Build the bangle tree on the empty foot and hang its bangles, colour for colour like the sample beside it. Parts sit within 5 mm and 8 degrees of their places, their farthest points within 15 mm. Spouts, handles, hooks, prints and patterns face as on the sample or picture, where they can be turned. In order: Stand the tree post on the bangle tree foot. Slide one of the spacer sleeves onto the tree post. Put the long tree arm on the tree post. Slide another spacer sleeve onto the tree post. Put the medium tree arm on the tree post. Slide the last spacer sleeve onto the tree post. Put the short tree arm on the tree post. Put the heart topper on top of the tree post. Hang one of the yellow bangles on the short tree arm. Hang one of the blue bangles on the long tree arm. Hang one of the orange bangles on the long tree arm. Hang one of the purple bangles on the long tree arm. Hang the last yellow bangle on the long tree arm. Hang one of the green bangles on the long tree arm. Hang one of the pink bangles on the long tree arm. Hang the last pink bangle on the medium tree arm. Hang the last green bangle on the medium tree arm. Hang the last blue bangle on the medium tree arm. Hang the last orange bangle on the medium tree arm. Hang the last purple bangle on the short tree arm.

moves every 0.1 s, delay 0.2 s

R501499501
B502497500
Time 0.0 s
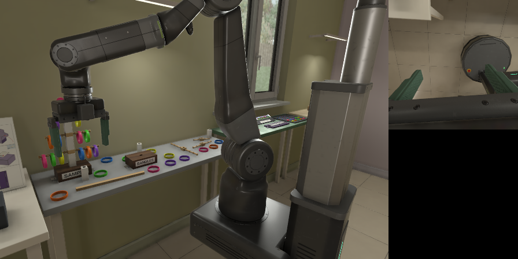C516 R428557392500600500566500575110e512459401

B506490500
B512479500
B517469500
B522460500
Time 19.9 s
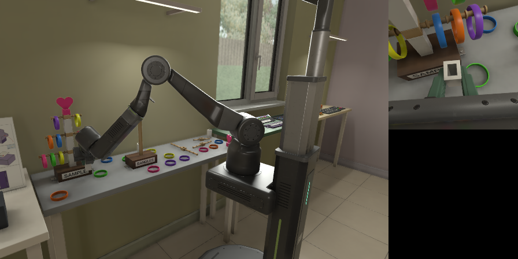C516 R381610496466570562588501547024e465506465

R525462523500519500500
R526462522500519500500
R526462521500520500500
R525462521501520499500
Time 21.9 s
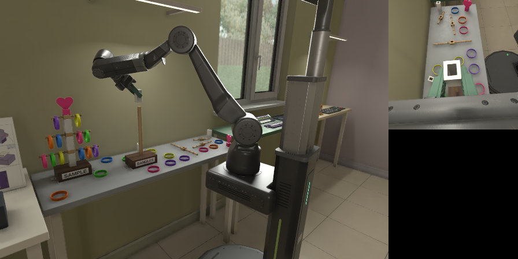C516 R432541541552571547567500425024e488479490

R502501501500501500500
hold
hold
R499505501
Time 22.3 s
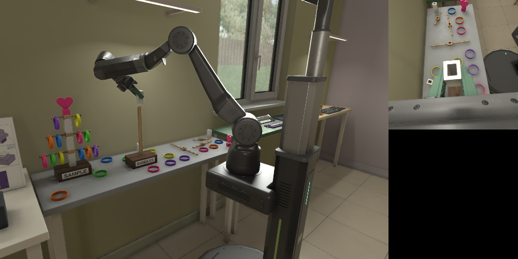C516 R433543542554571545565500424024e488479491

R497510501
R498511501
R500509501
R502507500
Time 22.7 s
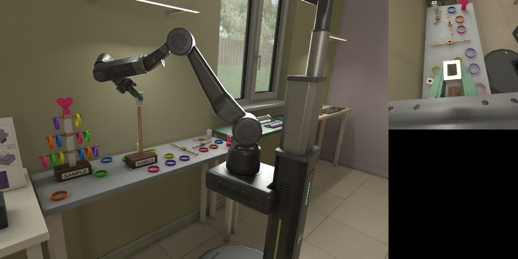C516 R432546542554571545564500424024e486480492

R502506500
R501503500
R501501500
hold
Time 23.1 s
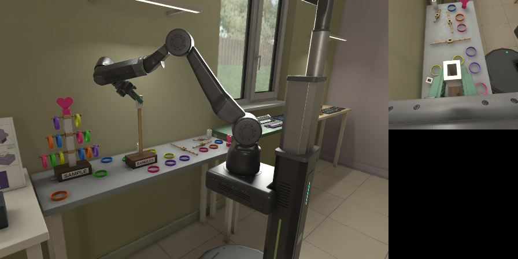C516 R432549542554571545565500424024e485481492

hold
R502508500
R502518500
R502530500
R502538500
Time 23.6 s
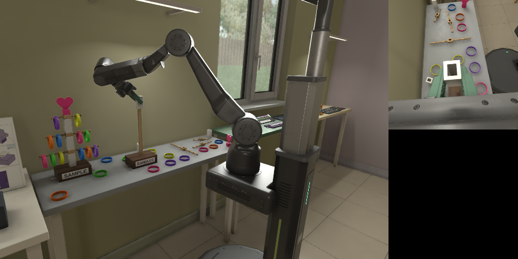C516 R432550542554571545565500424024e485482492

R502542500
R502542499
R502542499
R502542500
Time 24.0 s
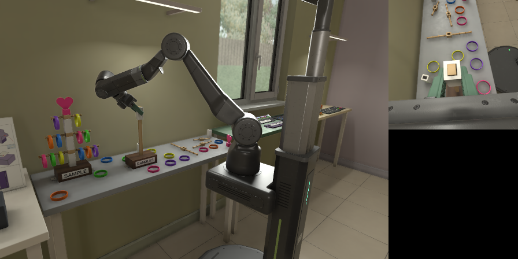C516 R432566542554571545564500424024e480486492

R501542500
R501542500
R502542500
R502540500
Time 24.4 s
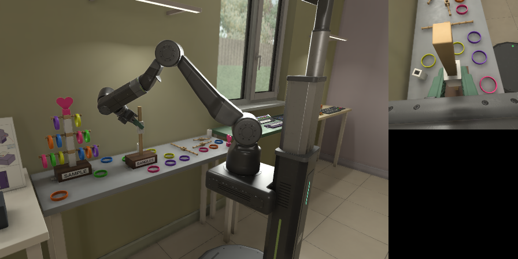C516 R432584542554571545564500424024e474492493

R502537500
R502533500
R502527500
R502521500
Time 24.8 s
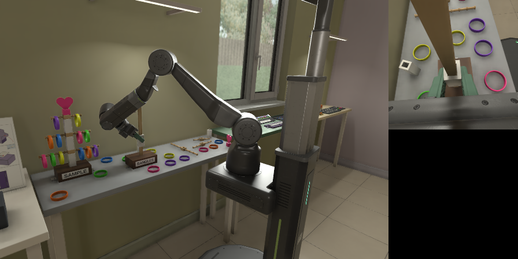C516 R433602542554571546565500424024e467501493

R502514500
R501509500
hold
R501501500
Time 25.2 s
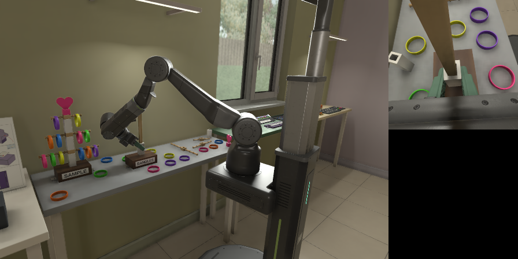C516 R433612542554571545565500424024e464506494

hold
hold
R502501500500500501516
hold
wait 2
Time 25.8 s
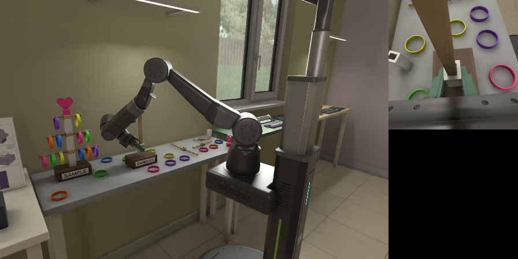C516 R433612542554570546565500424024e463507494

hold
hold
R498495498
R493489494
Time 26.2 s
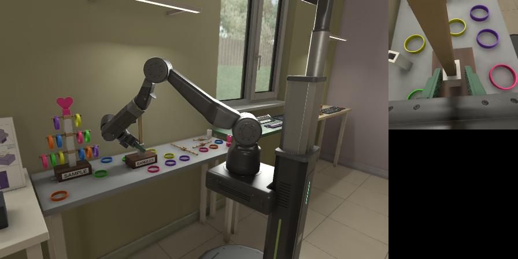C516 R433613542554571546565500424040e463507494

R491482487500500502500
R491477477499502505500
R499477472497504509500
R512484472496506514500
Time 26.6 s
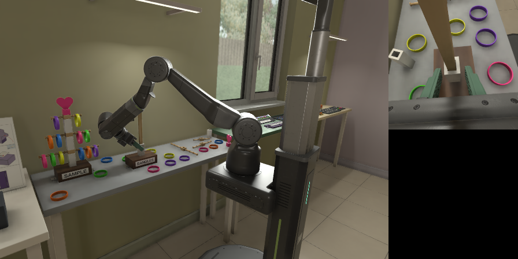C516 R430609539553571546565501424040e464505492

R525491474495508516500
R529496484495509517500
R530500494494510517500
R532502500494509516500
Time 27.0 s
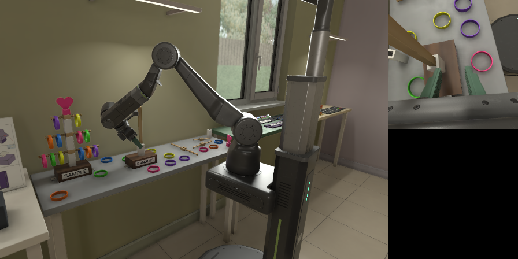C516 R434602527542582538558508419040e474492487

R532502506494509516500
R530503512494510516500
R528503516494510516500
R527503519495509516500
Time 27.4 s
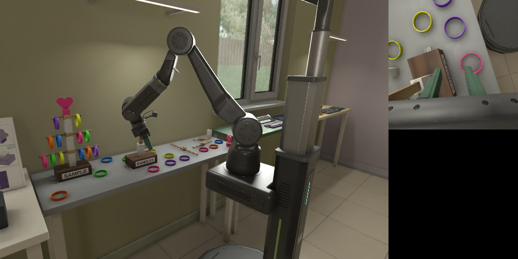C516 R447603527526593526543513411040e488479490

R526503522495509516500
R524503525494510516500
R522504527494511515500
R521504528495511515500
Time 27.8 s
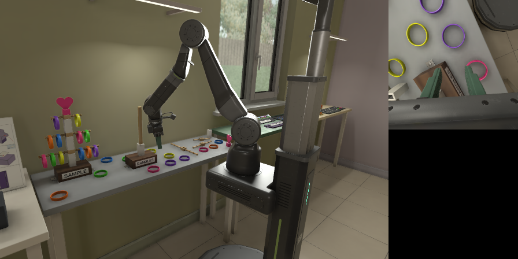C516 R458605535505599515527513405040e500472498

R520504529496511515500
R518503530496511515500
R518503530496511515500
R517503530497512515500
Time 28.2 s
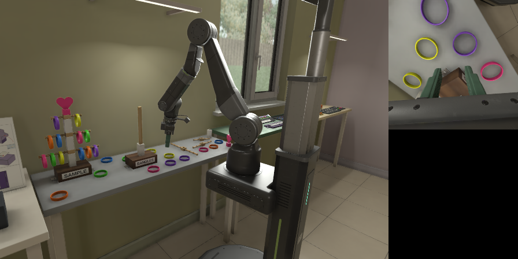C516 R466607547485599508508509401040e508469508

R517504530498513514500
R517505529498513514500
R516506528499513514500
R515507526500513513500
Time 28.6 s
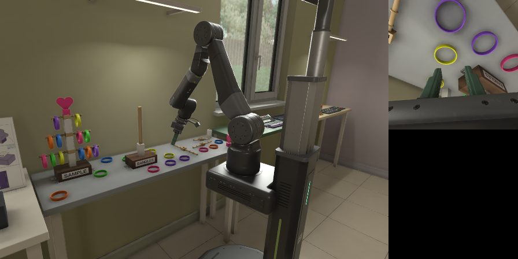C516 R473608560465593507489504401040e514470519

R514507525502514513500
R514508525503515512500
R513508525504516510500
R511507523504517509500
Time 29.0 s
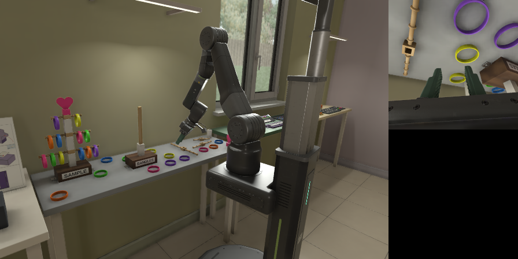C516 R480611572450585516469499405040e522473532

R510506523505517507500
R509506523505518506500
R508506521505517505500
R507504519504515504500
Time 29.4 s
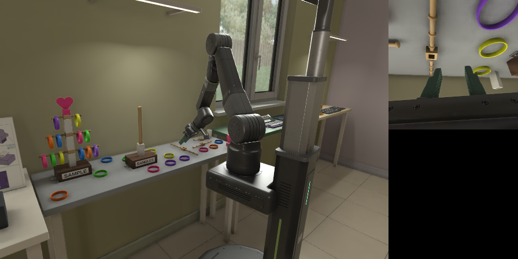C516 R485615583445577534447499415040e528478544

R505502515503512503500
R504501509502508502500
R502501504502504501500
R501500501
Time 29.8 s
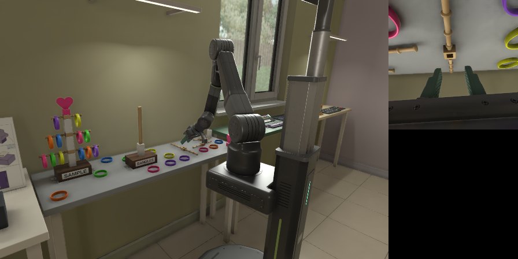C516 R487617591450572549429500429040e532483551

hold
R500499499500500500500
hold
hold
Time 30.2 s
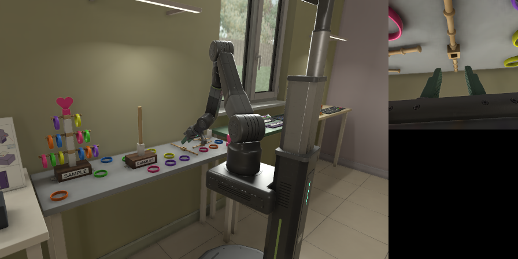C516 R488618593452570552427500432040e532484553

hold
hold
R499499498
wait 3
R498507501
R496516502
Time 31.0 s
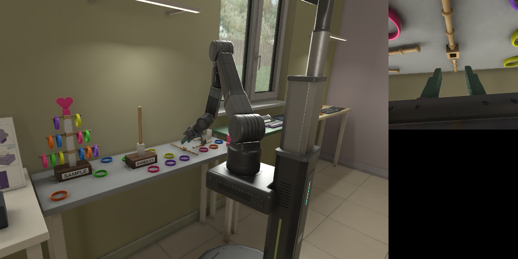C516 R488618592452570552427500432040e532484553

R494522504499500500500
R494522505
R496517504
R497511502
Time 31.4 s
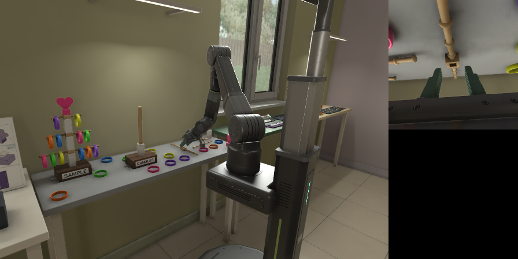C516 R486625594452571551427500432040e530489558

hold
R500501499
hold
hold
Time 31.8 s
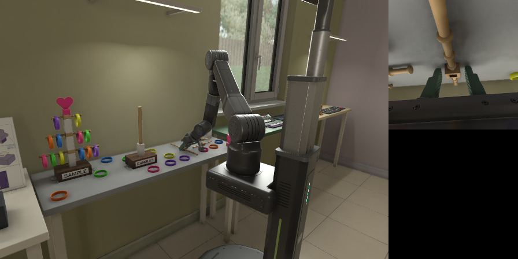C516 R485629595452571551427500432040e528495562

R500499499500500500460
hold
hold
hold
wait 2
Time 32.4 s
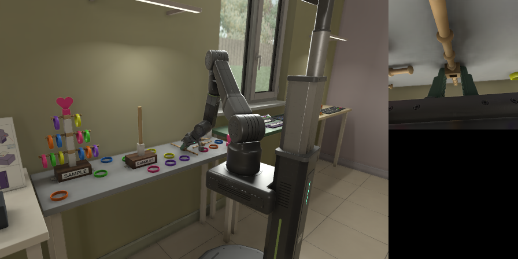C516 R485629595452571551427500432024e528495562

R500498499
R500490499
R498481497501499500500
R491470491501493500500
R483463485501487501500
R478462482501483501500
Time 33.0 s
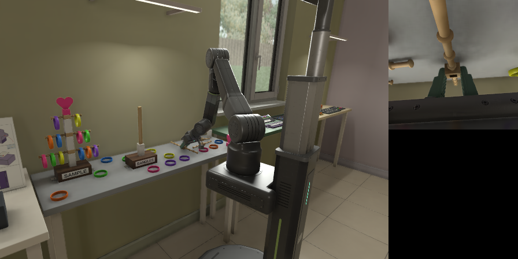C516 R484625595451571551427500431023e528491559

R476466480501481501500
R475467480501481501500
R476467479501481501500
R476467480501481501500
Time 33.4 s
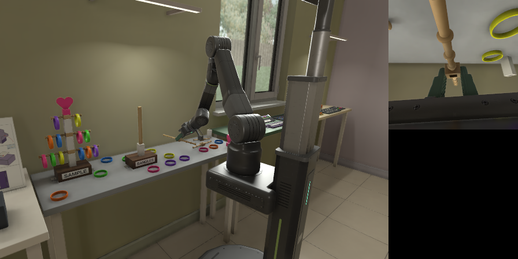C516 R476610588440569540445500417023e527479544

R477467480501481500500
R477466480501480500500
R477465479500480500500
R477465480500481500500
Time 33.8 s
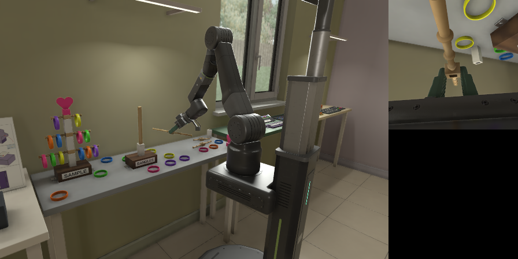C516 R466596580430568523470501405023e526471531

R477465480500481500500
R477464480500481500500
R477464480500481499500
R478464480500480499500
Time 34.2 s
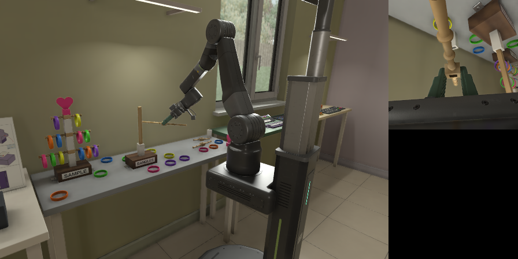C516 R456582571427568502498501400023e527466521

R478464480500480499500
R479463480500481499500
R479464479500481499500
R480465478500481499500
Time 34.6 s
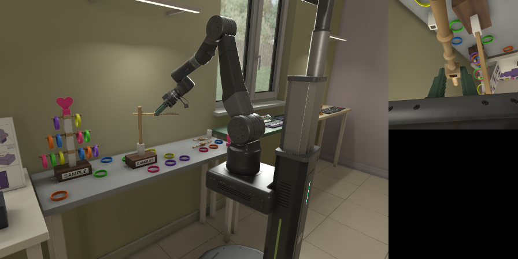C516 R446566563430569481527501404023e527464515

R482467478499481499500
R485472480499483499500
R488480482500486500500
R493493488500491500500
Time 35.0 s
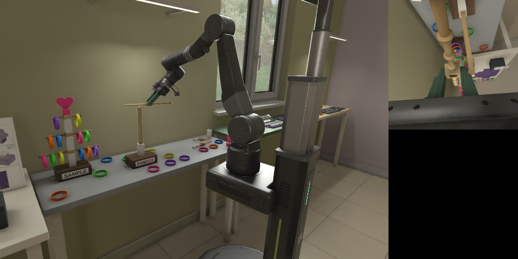C516 R437552554440571463553500415023e524464512

R497502493500496500500
R500504497
hold
R501500499
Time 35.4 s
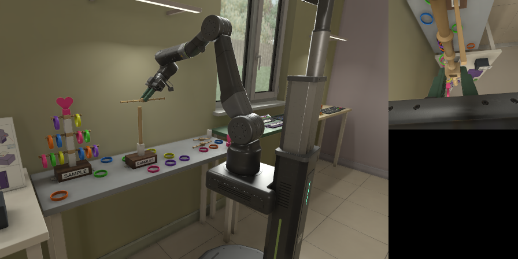C516 R434548549446571455564499423023e522465512

hold
hold
R501499500
R502499500500499500500
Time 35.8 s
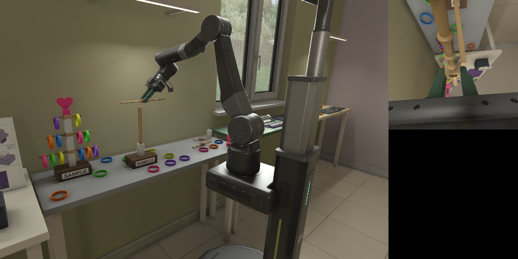C516 R434548549446571455564500423023e521465512

R502499501
R501499500500500500500
hold
R501499499
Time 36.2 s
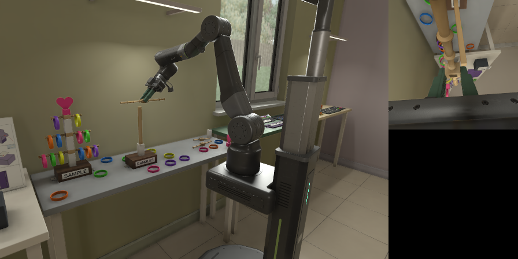C516 R434548549447571454565499424023e521465512

hold
R499500495
R497502487
R494503479
R492504475
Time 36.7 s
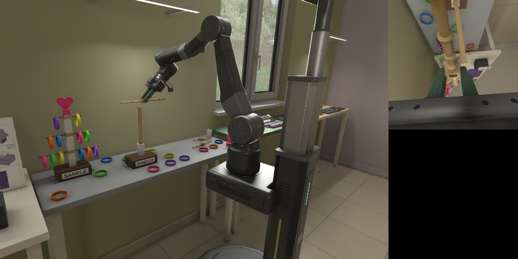C516 R434548549447571454565499424023e521465512

R493506478500500501500
R497508487
R500508496
R500508499
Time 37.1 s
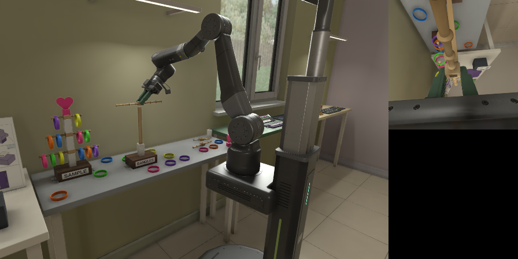C516 R430551539446571454565500424023e521464508

R501506499
R501502499
hold
hold
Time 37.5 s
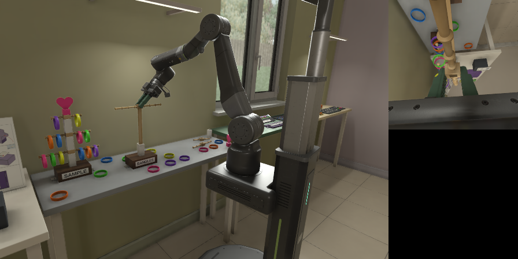C516 R430554538446571454565500424023e520464509

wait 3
R501499499
hold
hold
R501507499
R501516499
R501526500
R501533500
